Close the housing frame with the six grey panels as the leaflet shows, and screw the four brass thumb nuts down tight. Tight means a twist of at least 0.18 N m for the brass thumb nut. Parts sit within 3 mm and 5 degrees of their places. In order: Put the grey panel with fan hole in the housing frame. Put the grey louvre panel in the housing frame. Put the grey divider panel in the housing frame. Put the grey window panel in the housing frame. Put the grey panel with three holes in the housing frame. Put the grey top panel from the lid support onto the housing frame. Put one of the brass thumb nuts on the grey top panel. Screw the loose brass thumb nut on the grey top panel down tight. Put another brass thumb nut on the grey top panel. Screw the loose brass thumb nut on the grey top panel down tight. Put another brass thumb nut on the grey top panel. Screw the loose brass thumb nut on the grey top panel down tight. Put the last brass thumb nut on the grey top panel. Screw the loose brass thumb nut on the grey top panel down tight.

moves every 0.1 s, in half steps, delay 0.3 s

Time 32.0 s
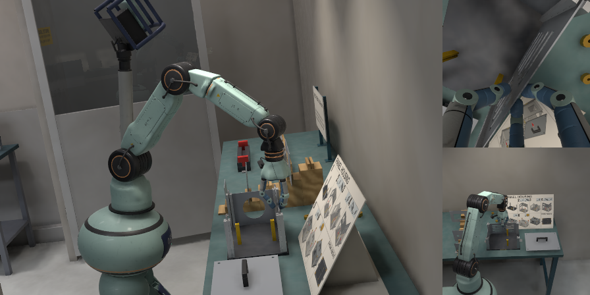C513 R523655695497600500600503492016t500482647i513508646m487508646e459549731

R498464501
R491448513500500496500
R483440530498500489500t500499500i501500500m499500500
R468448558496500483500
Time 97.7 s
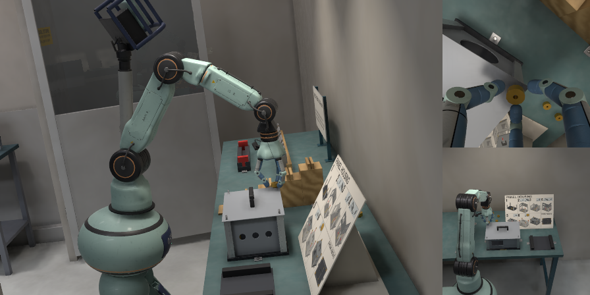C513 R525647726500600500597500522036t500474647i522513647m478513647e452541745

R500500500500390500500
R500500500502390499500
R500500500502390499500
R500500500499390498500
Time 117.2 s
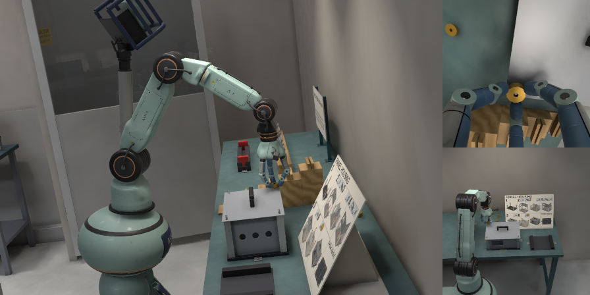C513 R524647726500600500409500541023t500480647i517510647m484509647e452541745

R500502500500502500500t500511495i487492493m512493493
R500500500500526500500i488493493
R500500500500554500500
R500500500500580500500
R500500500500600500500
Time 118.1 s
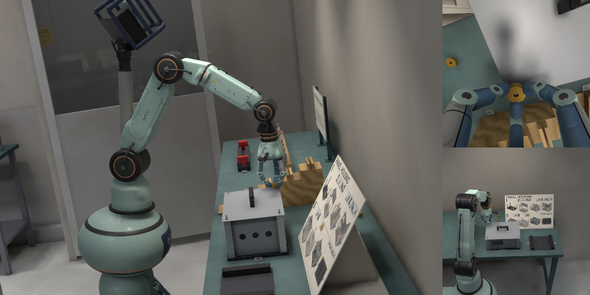C513 R525647726500600500446500584020t500482647i516509646m485508647e452541745

R498498501501610502500
R498498501500610500500
R497500502500610500500
R497498502500608500500
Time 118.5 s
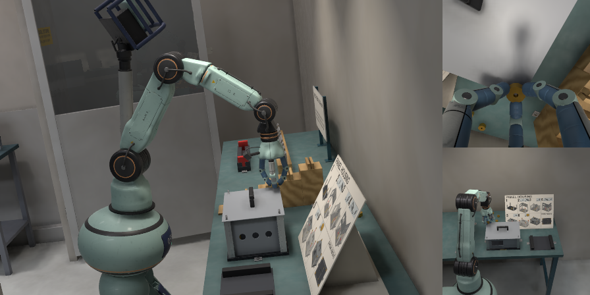C513 R525647726500600500526500596019t500482647i515509646m485508647e452541745

R497498502500610500500
R498498504500610500500
R498498504502610499500
R499498503502610499500
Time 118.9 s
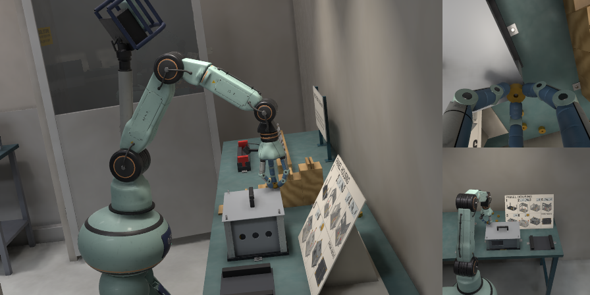C513 R525647725500600499589500545019t500482647i515509646m485508647e452541745

R499498503500610500500
R499498503500610500500
R500498504500610500500
R500498504500610500500
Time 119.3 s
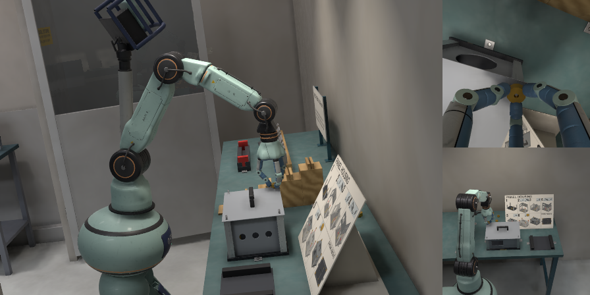C513 R524647725500600500589500454019t500483647i515510646m485509647e452541745

R500498504500610500500
R501498502499608498500
R501498502499610498500
R501498502500610500500
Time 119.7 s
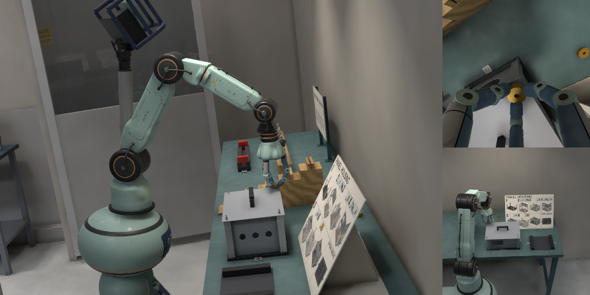C513 R524647726499600500535500406019t500483646i515510646m485509647e452541745

R501498502500610500500
R501498502500610500500
R501498502499610498500
R500498500499608498500
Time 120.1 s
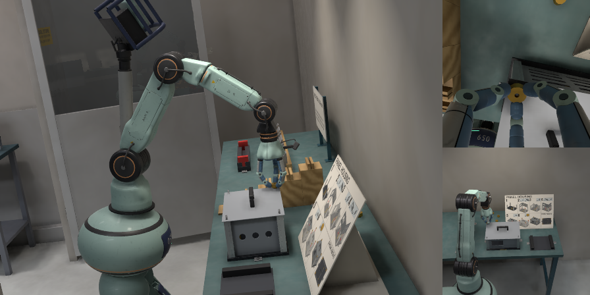C513 R524647726500600500454500411019t500483646i516510647m485509646e452541745

R500498500500594500500
R500498500500572500500
R500498500500542500500
hold
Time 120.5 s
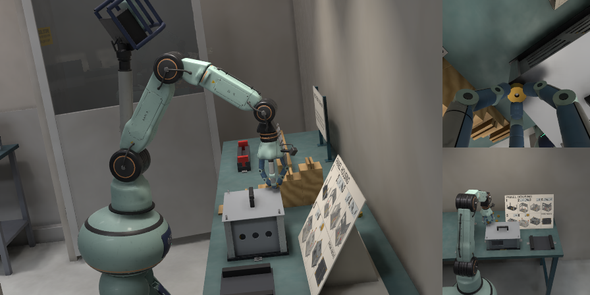C513 R524647726500600499404500474019t500483647i516510647m486509646e452541745

hold
R500498500500500500500t500510495i487491493m513492493
Rt500504499i495496498m505497498
Rt500499500i501500500m499500500
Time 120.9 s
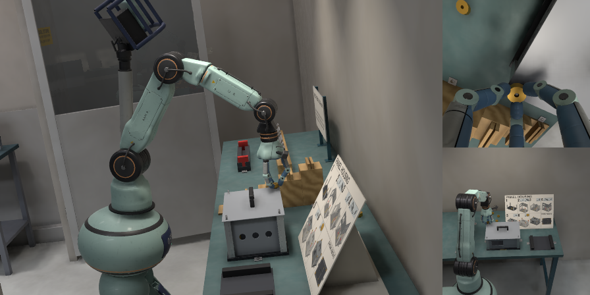C513 R525647726500600500400500509019t500483647i516509647m486509646e452541745

Rt500497500i502502500m497501500
Rt500496499i504502499m496502499
Rt500493499i506503499m494503499
Rt500495500i504502500m495503500
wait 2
R500502500500490500500
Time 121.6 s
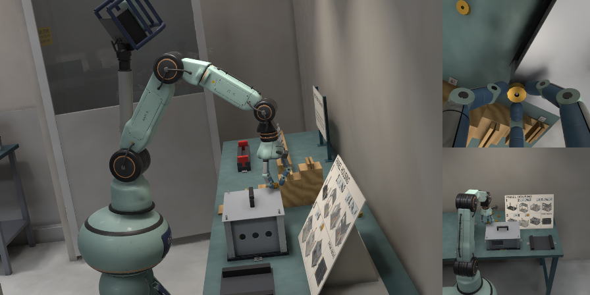C513 R525647726500600500400500509029t500477646i520512646m481511646e452541745

R497504499501476502500
R497502499501460502500
R500500500502444499500
R500500500502422499500
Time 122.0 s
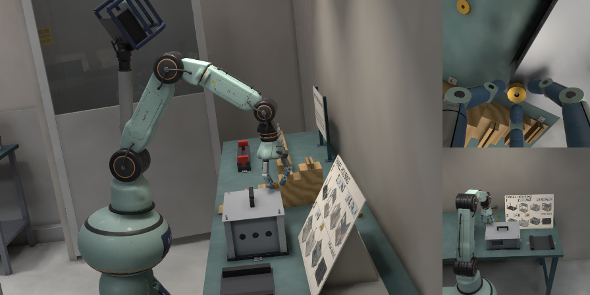C513 R525647726500600500400500506035t500474647i522513647m478513646e452541745

R500500500500402500500
R502500499499392498500
R500500500500390500500
R500500500500390500500
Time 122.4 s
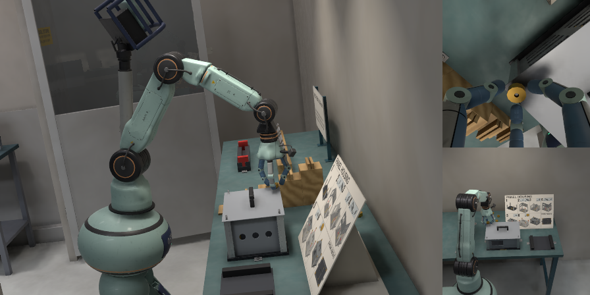C513 R524647726500600501407500463035t500474647i522513647m478513646e452541745

R500500500502390499500
R500500500502390499500
R500500500500392500500
R500500500500392500500
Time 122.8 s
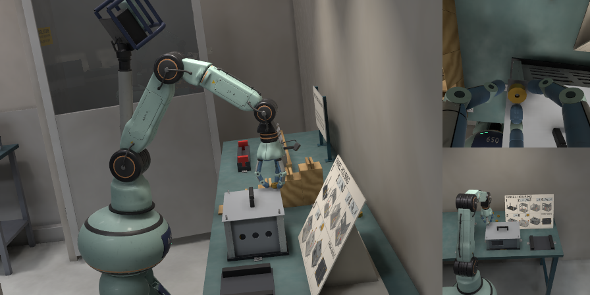C513 R524647726500600500464500407035t500474647i522513647m478513646e452541745

R500500500500392500500
R500500500500390500500
R500500500500390500500
R500500500500390500500
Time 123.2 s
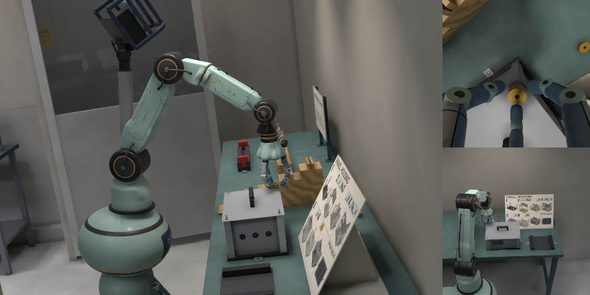C513 R524647726500600500546500411035t500474647i522513647m478513646e452541745

R500500500500390500500
R500500500500392500500
R500500500500390500500
R500500500500390500500
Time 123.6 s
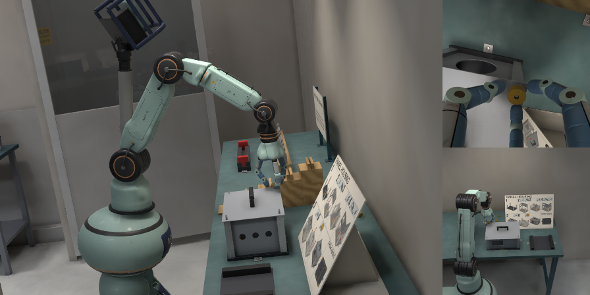C513 R524647726500600500599500484035t500474647i522513647m478513646e452541745

R500500500500390500500
R500500500500390500500
R500500500500392500500
R500500500500410500500
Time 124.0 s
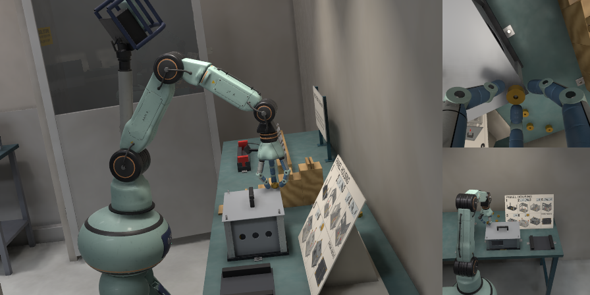C513 R524647726500600500584500554035t500474647i522513647m478513646e452541745

R500500500500432500500
R500500500500460500500
hold
hold
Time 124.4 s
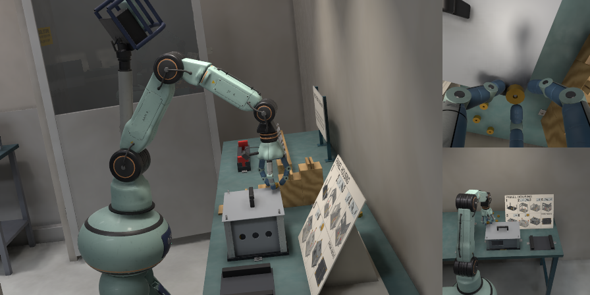C513 R524647726500600500521500598035t500474647i522513647m478513646e452541745

Rt500505500i496497500m503498500
Ri495497500
Rt500505500i495497500m503498500
Rt500505500i495497500m504498500
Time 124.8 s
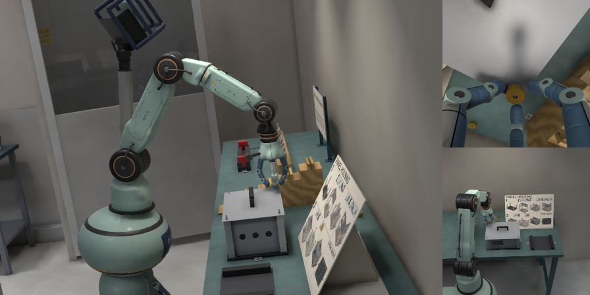C513 R524647726500600500504500600035t500474647i522513647m478513646e452541745

Rt500505500i495497500m503498501
Rt500500499i495497500m504498501
Rt500502499i498499499m501499500
Rt500507497i493496496m506496496
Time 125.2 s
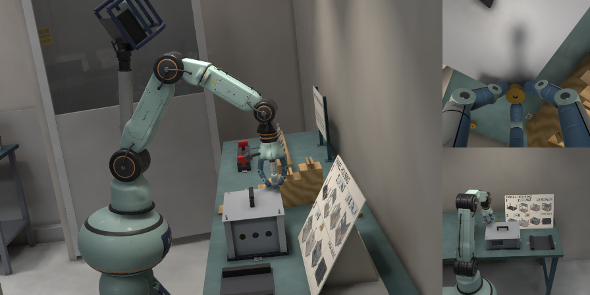C513 R524647726500600500504500600025t500480647i517510647m482511646e452541745

Rt500513495i487493493m512493493
Rt500516493i483491490m516490490
Rm515490491
Ri484490491
Rt500514494i485490491
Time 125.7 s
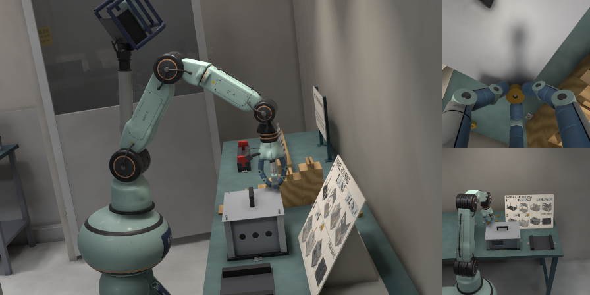C513 R524647726500600500504500600020t500481647i515508647m484510646e452541745

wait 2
R500498500500544500500t500516492i483488489m517489490
R500498500500590500500t500518491i481487487m519488488
R500500500500606500500i480487487m519487488
R500498500500610500500
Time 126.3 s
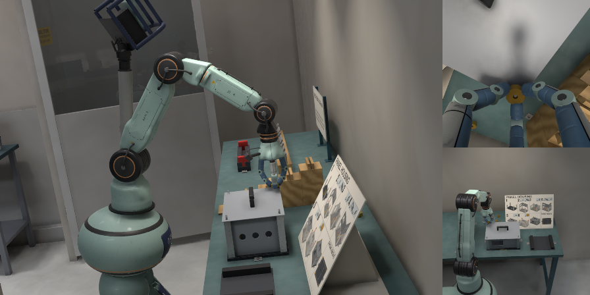C513 R524647726500600500504500600019t500482647i514509646m484510646e452541745

R500498500500610500500
R500498500500610500500
R498498501500610500500
R498498501500610500500
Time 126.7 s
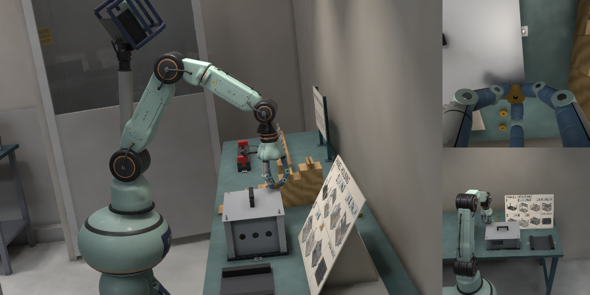C513 R524647726500600500571500570019t500482647i514509646m485510646e452541745

R498498501500608500500
R497498499500600500500
R497498499500574500500i481485487m518485488
R498498501500548500500
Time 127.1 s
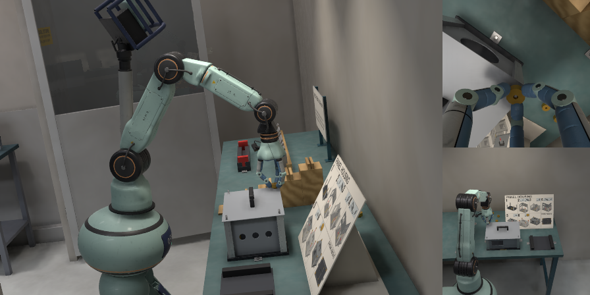C513 R525647726500600500600500494019t500483647i514509646m485510646e452541745

R498498501500536500500
R498498501500532500500
R498498501500530500500
R497498502500532500500
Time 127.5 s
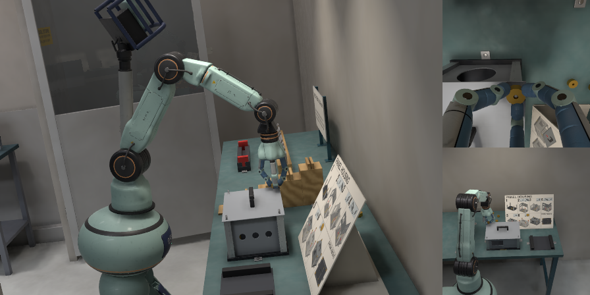C513 R525647726500600500579500438019t500483647i514508646m485511646e453541745

R497498502500532500500
R498498501500532500500
R498498501500532500500
R498498501500532500500
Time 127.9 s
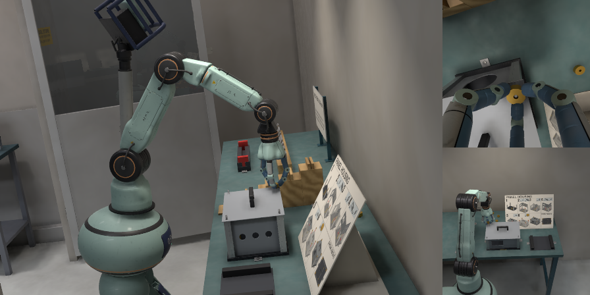C513 R525647726500600500564500423019t500483646i514508646m485511646e452541745

R498498501500532500500i479488486m517483488
R499498503500532500500
R499498503500532500500
R499498503500532500500
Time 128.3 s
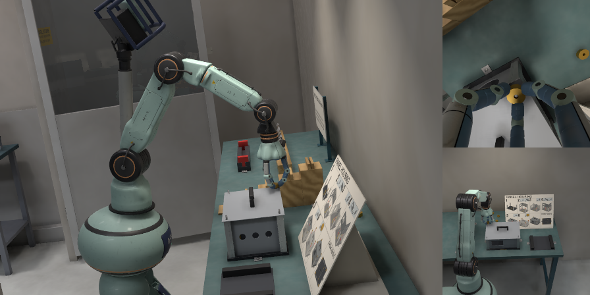C513 R525647725500600500543500410019t500482647i515507647m486511646e452541745

R499498503500532500500
R501498502500532500500i476490486m515484488
R501498502500532500500
R501498502500532500500
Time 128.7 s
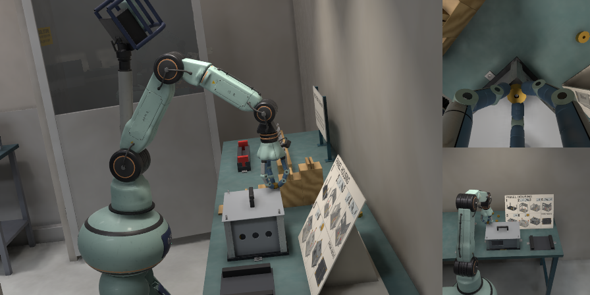C513 R524647726500600500520500402019t500483646i516507647m486510646e452541745

R501498502500532500500i474492485m514483489
R498498501500532500500
R498498501500532500500i475494486m514481488
R498498501500532500500
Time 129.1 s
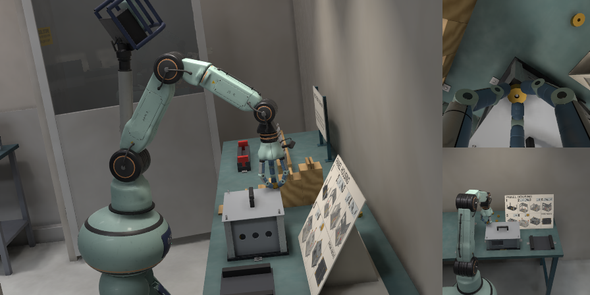C513 R524647726500600500496500400019t500483646i517505646m486511645e452541745

R498498501500532500500t501516492i474497486m513479488
R498498501500532500500
R498498501500524500500t501516492i473499486m513478488
R498498501500516500500
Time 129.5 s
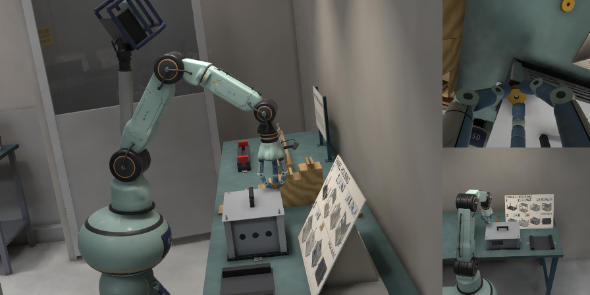C513 R525647726500600500472500404018t500484646i516503646m487512645e452541745

R497498502500512500500t501516492i472500486m512477488
R497498502500512500500
R498498501500512500500t501516492i471501486m512476488
R498498501500510500500
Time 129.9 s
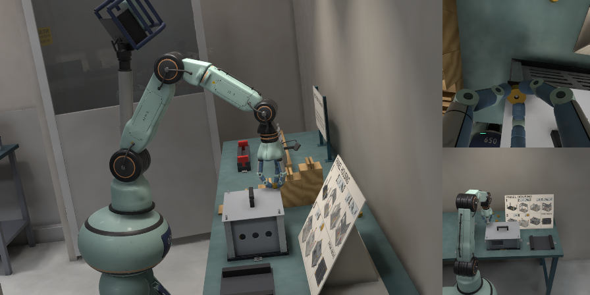C513 R525647726500600500456500410018t500484646i516503646m487512646e452541745

R497498502500510500500t501515492i471503486m512475487
R498500501500498500500
Rt501515492i470503485
Rt501515492m512475487
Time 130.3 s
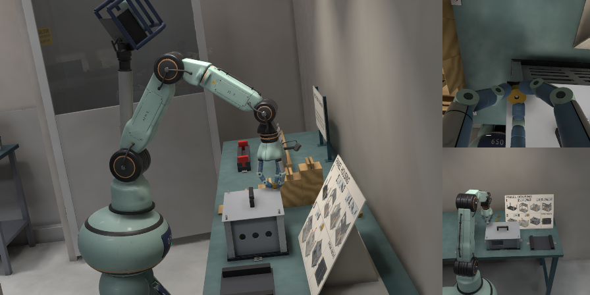C513 R525647726500600500448500414018t500484646i516503646m486512646e452541745

Rt501515492
Rt501515493
Rt501509496i482499492m511487493
Rt500502499i497500499m502497499
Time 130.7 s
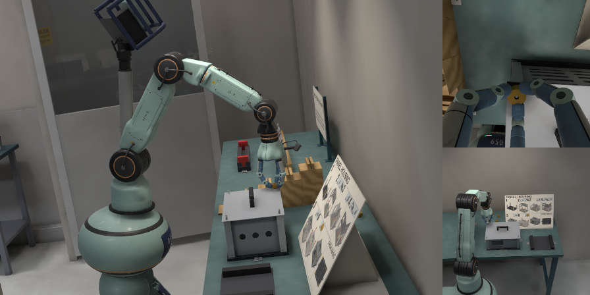C513 R525647726500600500450500413018t500484646i516504646m485511646e452541745

Rt500498500i501501500m499501500
Rt500496500i502503500m496501500
R500500500t500492500i506506500m492503500
Rt500490500i508509500m490503500
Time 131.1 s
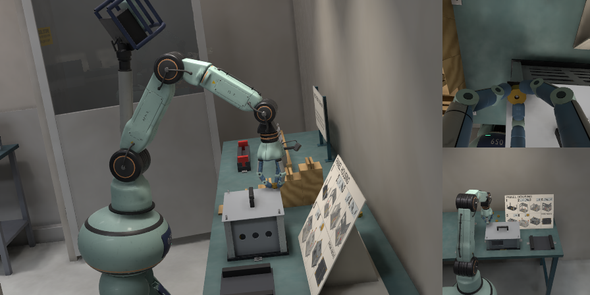C513 R525647726500600500450500413020t500483646i518504646m486513646e452541745

Rt500493500i506509500m494501500
Ri502505500
hold
hold
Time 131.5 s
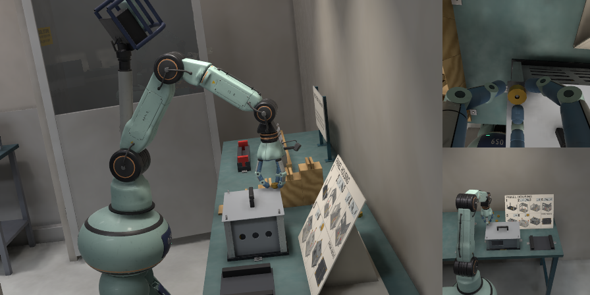C513 R525647726500600500450500414037t500474646i524510646m477515646e452541745

hold
hold
R500502500
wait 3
R500484500
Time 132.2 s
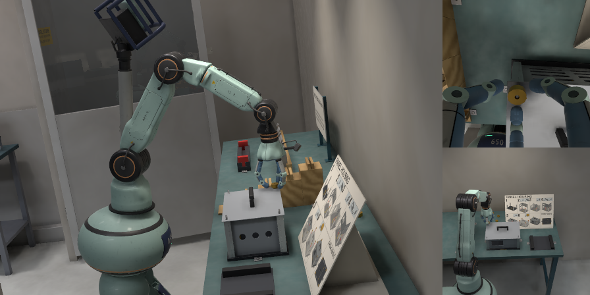C513 R525648726500600500450500414040t500472646i525514646m476515646e452541745

R503466498500498500500
R517460494500482496500
R536466486496464490500t500499500
R558496480491444487500
R575530473488426481500
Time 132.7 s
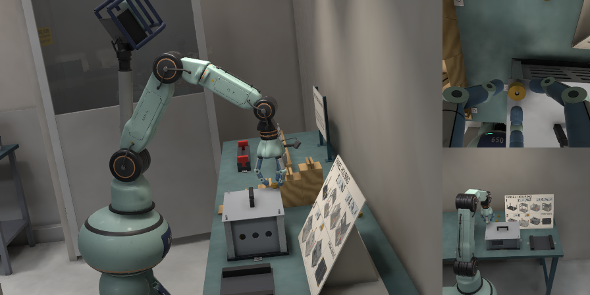C513 R525643725501600500452501412040t500472646i525514646m476515646e451540745

R581546470486418483500
R579550468484414486500i500501500m499500500
R573552473483410492500
R565552475483410499500
